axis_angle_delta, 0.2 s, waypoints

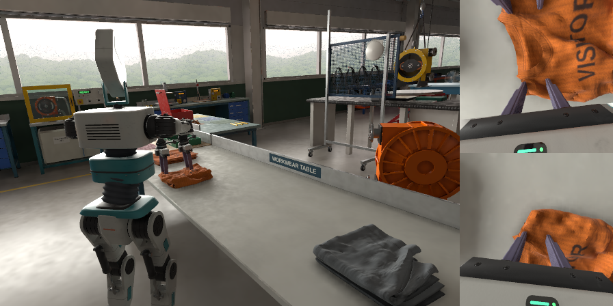R 636 -99 832, 8 -9 -99, -70 -71 0, 52. L 510 25 832, 1 0 -100, -70 -71 -1, 51. Base. Camera -1158 -834 1417, 94 23 -25, 23 -97 -5

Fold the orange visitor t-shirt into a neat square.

right position: 0.0 0.0 -0.2
left position: 0.0 0.0 -0.4
base: 0.0 0.0 0.0
